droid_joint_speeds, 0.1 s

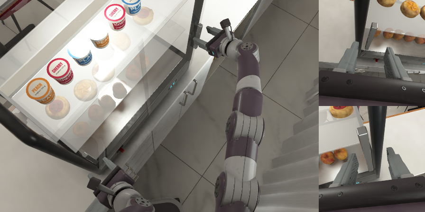R joints 19 84 -9 35 66 47 85, 782 -286 1275, 74 44 -51, 56 -82 10, 58. L joints -56 -9 33 130 115 -57 152, 320 114 1339, 59 49 -64, 67 -74 5, 52. Torso joints 997. Camera 213 -49 2139, 33 -4 -94, -12 -99 0

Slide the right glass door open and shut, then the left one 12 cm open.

[0.10, -0.26, 0.10, 0.30, 0.11, 0.08, -0.23, 0.00, 0.00, 0.00, 0.00, 0.00, 0.00, 0.00, 0.00, 0.45, 0.000]
